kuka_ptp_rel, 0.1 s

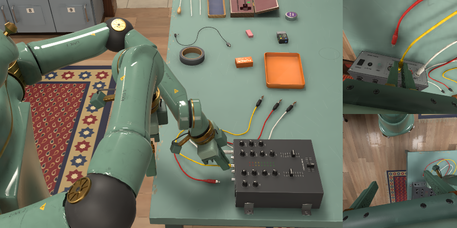R joints 133 19 -96 101 -93 108 -134, 408 -34 329, 0 0 -100, 0 100 0, 110. L joints 102 27 -117 89 81 -57 79, 616 130 54, 45 -10 -89, 19 98 -1, 9. Torso joints 284. Base. Camera 403 -680 1016, 7 73 -68, 99 -13 -5

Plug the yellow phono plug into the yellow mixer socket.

R: PTP_REL {A1 -0.01, A2 0.00, A3 -0.02, A4 -0.04, A5 0.00, A6 0.00, A7 -0.05}
L: PTP_REL {A1 -0.13, A2 -0.19, A3 0.12, A4 -0.68, A5 0.34, A6 0.15, A7 -0.64}
L: GRIP(0.0)
